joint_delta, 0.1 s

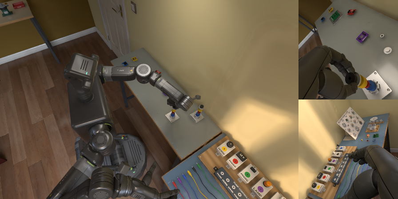R joints 90 143 -41 138 102 -64 98, 206 -463 1320, 79 29 -54, 32 -95 -4, 96, tips 15 -12 123, 21 106 124, 4 106 125, -13 107 122, -28 104 102. L joints 91 -15 -101 48 83 -116 153, 487 -35 1005, 0 0 -100, 7 -100 0, 18, tips 15 -30 124, 24 -62 125, 6 -63 126, -10 -40 63, -21 -39 57. Torso joints 357. Base. Camera 126 -534 1962, 19 53 -83, 94 -34 -1

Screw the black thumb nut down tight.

R502501497503498501501500 L515567497675422564371485t501490497i499504499m500507497r500500498l501500499 T502 B500500500
